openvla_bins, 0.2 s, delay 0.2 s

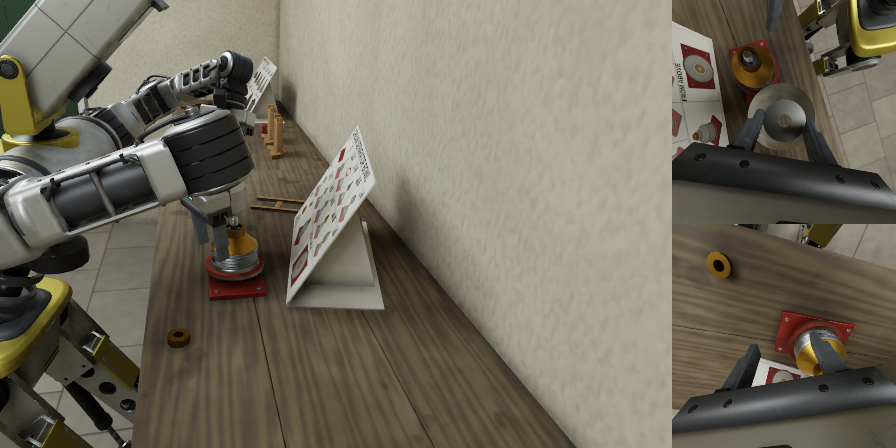R -229 39 953, 4 87 48, -64 -35 69, 69. L -250 -127 1108, -17 98 6, -95 -18 24, 53. Base. Camera 561, 6 -91 -41

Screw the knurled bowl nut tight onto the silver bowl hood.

119 155 106 123 110 125 149 143 135 94 128 128 128 101 128 128 128
